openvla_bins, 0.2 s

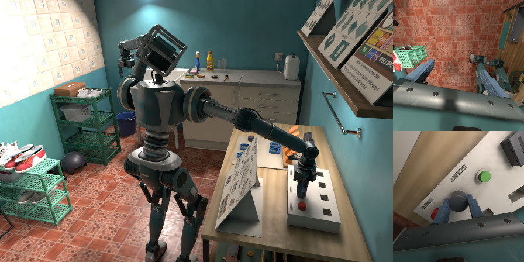R 471 268 1225, 2 90 43, 73 -31 61, 40. L -463 -365 1871, 2 90 43, 87 19 -45, 110. Base. Camera 870, -3 -90 -43

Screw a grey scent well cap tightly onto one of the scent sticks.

128 131 129 128 132 128 69 128 128 128 128 128 128 255 128 128 128
